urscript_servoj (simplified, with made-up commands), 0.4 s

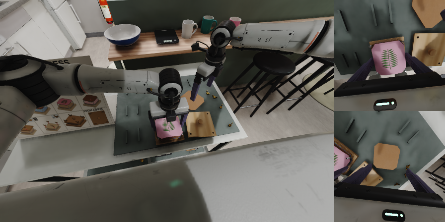R joints 97 47 -106 95 -86 79 13, 493 -258 103, 0 0 -100, 55 -83 0, 128. L joints 85 3 -99 97 -96 81 95, 353 -59 59, 0 0 -100, 0 -100 0, 115. Torso joints 372. Base. Head -10 57. Camera 138 -13 527, 53 -10 -84, -18 -98 0
right: servoj([1.6978, 0.8253, -1.8557, 1.6494, -1.5024, 1.3716, 0.2187])
right: rq_move(0)
left: servoj([1.4832, 0.0491, -1.7315, 1.6899, -1.6738, 1.4213, 1.6578])
left: rq_move(26)
set_torso([0.372])
set_base([0.000, 0.000, 0.0000])
set_head([-0.1827, 1.0016])

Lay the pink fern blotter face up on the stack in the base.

left: servoj([1.4708, 0.0562, -1.7394, 1.6907, -1.6870, 1.4053, 1.6545])
left: rq_move(0)
set_base([0.000, 0.000, 0.0006])
set_head([-0.1812, 1.0004])
